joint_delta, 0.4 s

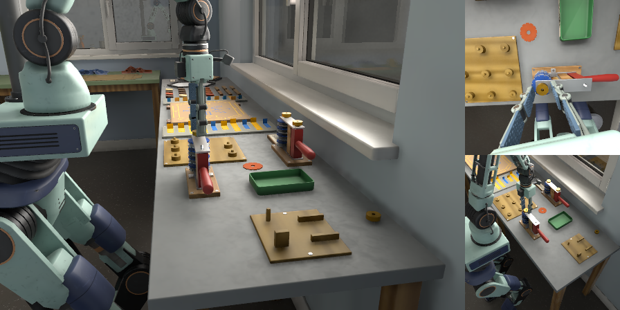R joints -6 15 15 136 -8 30 15, 334 114 132, 0 0 -100, 22 -98 0, 42. Torso joints 335. Base. Camera 268 -857 384, 15 93 -33, 99 -16 -1

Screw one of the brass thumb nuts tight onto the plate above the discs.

R592510601499440506076500 B500500500
